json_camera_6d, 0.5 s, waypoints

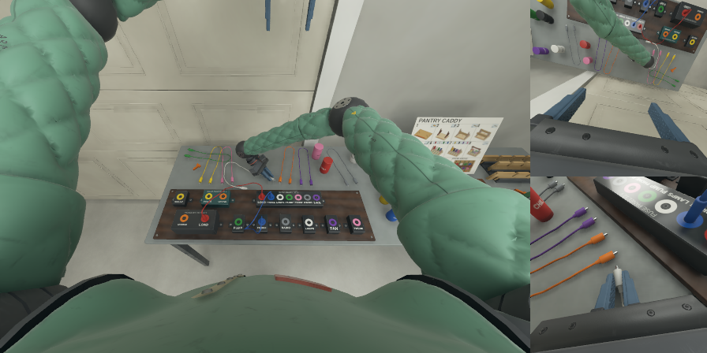R 29 5 979, 63 67 39, -45 73 -52, 13. L 70 -465 554, 0 58 82, -100 0 0, 110. Base. Head 0 54. Camera 818, 0 -58 -82
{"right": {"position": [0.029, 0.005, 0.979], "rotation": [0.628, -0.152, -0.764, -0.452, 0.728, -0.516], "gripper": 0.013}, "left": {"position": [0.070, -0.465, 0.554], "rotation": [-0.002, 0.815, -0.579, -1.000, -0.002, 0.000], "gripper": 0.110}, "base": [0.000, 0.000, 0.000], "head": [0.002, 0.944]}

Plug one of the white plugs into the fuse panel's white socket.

{"right": {"position": [0.028, -0.007, 0.959], "rotation": [0.655, -0.127, -0.745, -0.450, 0.727, -0.519], "gripper": 0.000}, "left": {"position": [0.070, -0.465, 0.554], "rotation": [-0.002, 0.815, -0.579, -1.000, -0.002, 0.000], "gripper": 0.110}, "base": [0.000, 0.000, 0.000], "head": [0.001, 0.942]}
